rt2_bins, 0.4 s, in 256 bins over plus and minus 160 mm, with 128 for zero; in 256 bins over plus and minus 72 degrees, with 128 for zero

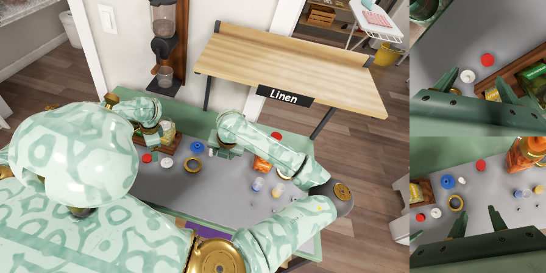R 476 -198 186, 27 0 -96, 0 -100 0, 47. L 465 72 103, -1 0 -100, 78 62 0, 84. Base. Camera -1 -193 802, 65 10 -75, 27 -96 11

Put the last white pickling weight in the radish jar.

0 98 48 106 128 128 128 153 138 91 101 128 128 167 153 128 128 128
